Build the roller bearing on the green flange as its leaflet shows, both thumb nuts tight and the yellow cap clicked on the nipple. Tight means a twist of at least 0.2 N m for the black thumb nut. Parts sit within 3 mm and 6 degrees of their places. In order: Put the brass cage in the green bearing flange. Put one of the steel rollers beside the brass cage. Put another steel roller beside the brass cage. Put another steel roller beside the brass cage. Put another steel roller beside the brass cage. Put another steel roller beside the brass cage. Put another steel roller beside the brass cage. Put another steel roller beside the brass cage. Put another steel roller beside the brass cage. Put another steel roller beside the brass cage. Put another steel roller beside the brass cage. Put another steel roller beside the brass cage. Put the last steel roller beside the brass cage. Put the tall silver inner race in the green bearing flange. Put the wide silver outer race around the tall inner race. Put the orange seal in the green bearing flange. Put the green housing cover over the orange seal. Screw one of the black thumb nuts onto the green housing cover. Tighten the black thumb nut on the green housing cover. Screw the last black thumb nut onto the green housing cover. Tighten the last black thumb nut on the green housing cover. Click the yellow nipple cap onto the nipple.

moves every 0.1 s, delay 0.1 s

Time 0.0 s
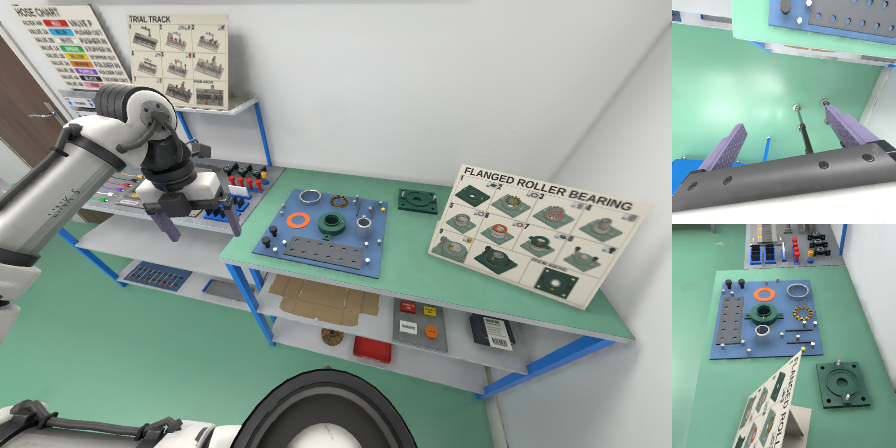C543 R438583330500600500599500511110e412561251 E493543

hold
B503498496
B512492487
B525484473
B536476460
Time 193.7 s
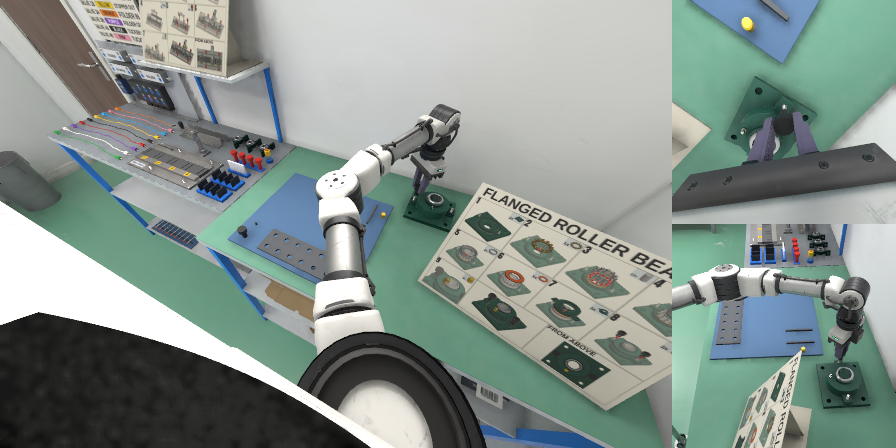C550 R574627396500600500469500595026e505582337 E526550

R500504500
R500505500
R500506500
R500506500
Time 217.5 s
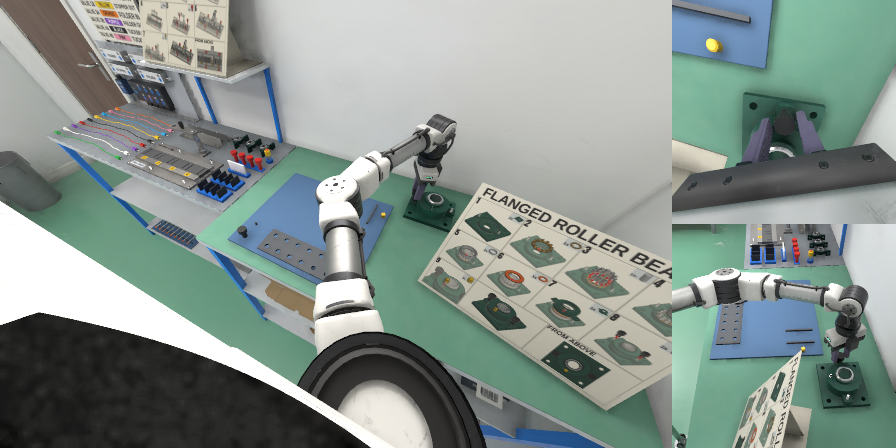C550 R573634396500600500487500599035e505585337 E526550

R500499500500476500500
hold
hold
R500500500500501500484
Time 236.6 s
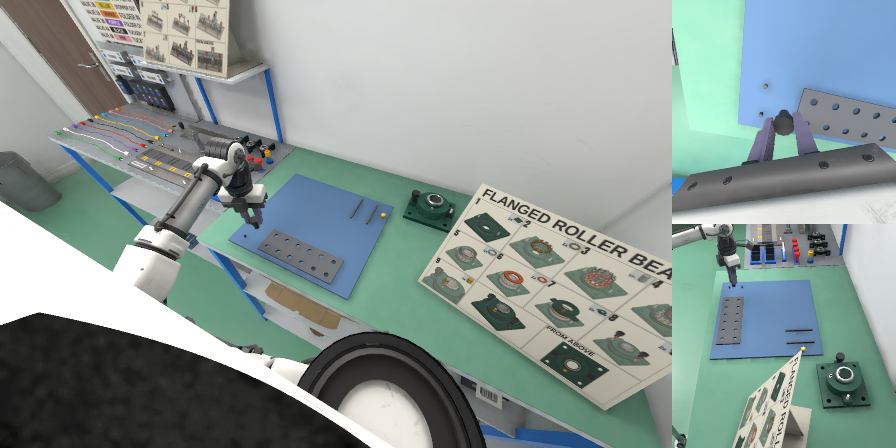C550 R450628363499600500600501506026e425584277 E526550

R557497507500482499500e509494524
R557499507499482499500e511500526
R558498507499482499500e514501530
R558497507500482500500e516500531
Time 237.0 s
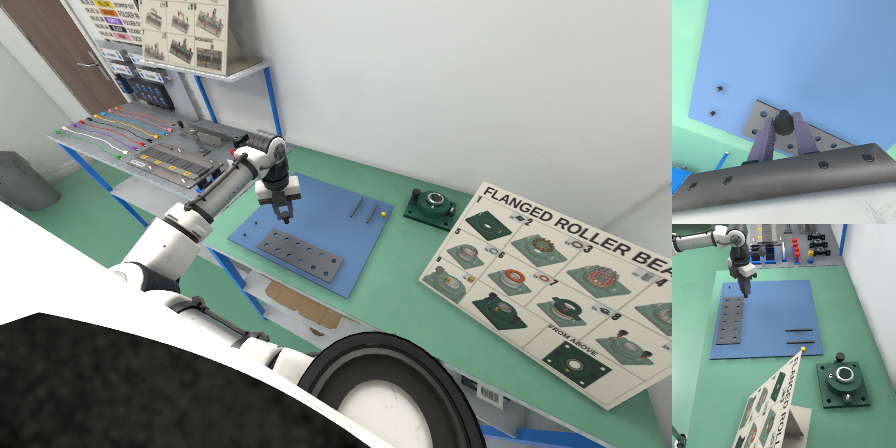C550 R474627366500600499595500531026e430583288 E526550

R557497507500482500500e518498532
R557497508500482499500e520498532
R557498508500482499500e522498532
R557497507500482500500e526496534
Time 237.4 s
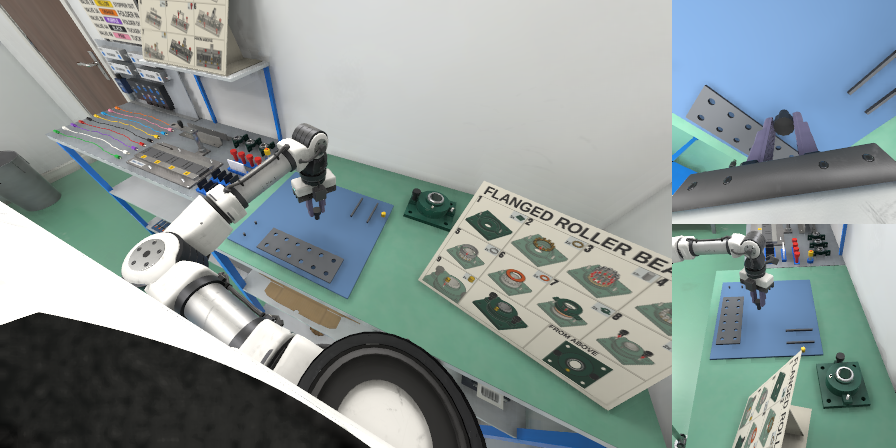C550 R497626369500600500584500555026e438582301 E526550

R557498507500482500500e530497535
R557498507500482500500e530498532
R557497507500482499500e534498532
R557497507500483499500e535497530
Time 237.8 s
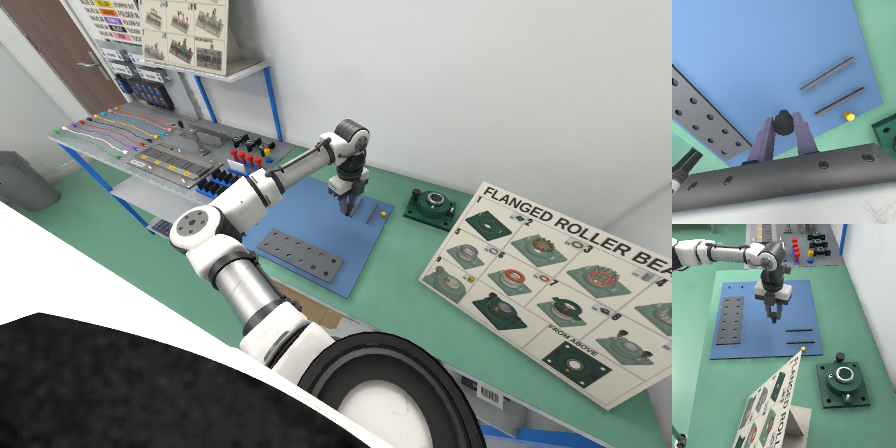C550 R521625371500600499567501574026e451581315 E526550

R557497507501483500500e538495529
R557498507501482500500e540496527
R557497507500482500500e544495526
R557498507500482500500
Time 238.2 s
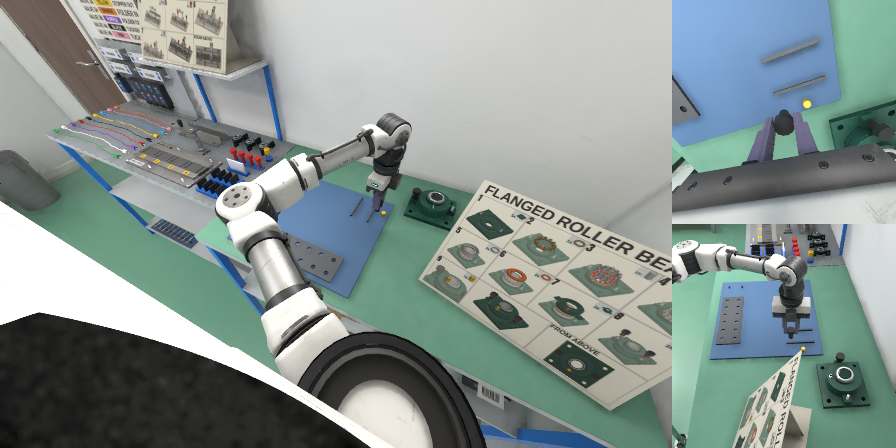C550 R542623374500600500549500587026e468578327 E526550

R557498507500482500500
R557497507501482500500
R557497507501482500500e551495515
R557497507501483499500e552494512
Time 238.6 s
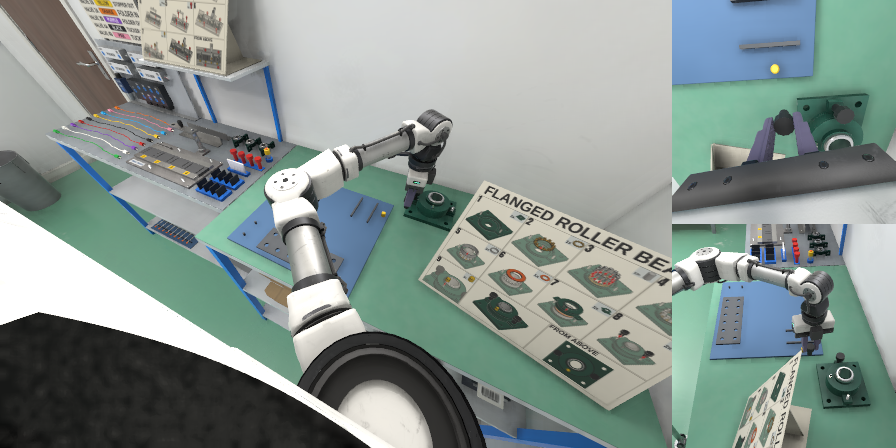C550 R568623377499600499522501598026e489577335 E526550

R557498507500483499500
R556499507500483500500
R555501508501483500500e557495502
R550505507501484500500e552497498
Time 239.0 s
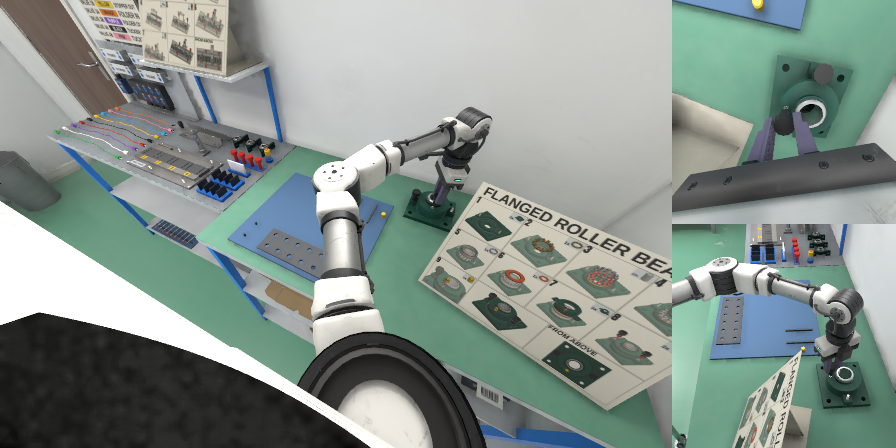C550 R589623379499600499501501600026e513576337 E526550

R535510505501489499500e537501498
R519513503501494499500
R506509502
R502503500500499500500
